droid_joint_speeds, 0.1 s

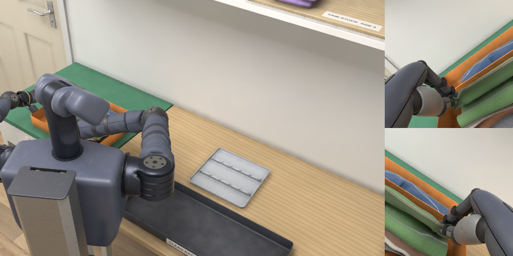R joints 82 -5 -107 84 22 -98 120, 588 90 79, 49 -5 -87, 81 -34 47, 0, tips 16 41 125, 22 50 125, 7 48 127, -12 47 121, -28 50 109. L joints 48 49 -44 71 98 -31 -40, 713 316 79, 44 -25 -86, -75 43 -50, 0, tips 16 -42 125, 23 -52 126, 7 -47 125, -13 -47 122, -28 -49 109. Torso joints 620. Camera -751 -356 1183, 78 3 -62, 8 -100 5

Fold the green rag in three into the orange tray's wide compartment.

[-0.13, -0.06, 0.03, -0.02, -0.16, -0.11, -0.01, 1.00, 0.000, 0.000, 0.000, 0.000, 0.000, 0.000, 0.000, 0.000, 0.000, 0.000, 0.000, 0.000, 0.000, 0.000, 0.000, -0.15, 0.06, 0.11, 0.06, 0.17, 0.03, -0.20, 1.00, 0.000, 0.000, 0.000, 0.000, 0.000, 0.000, 0.000, 0.000, 0.000, 0.000, 0.000, 0.000, 0.000, 0.000, 0.000, -0.005]
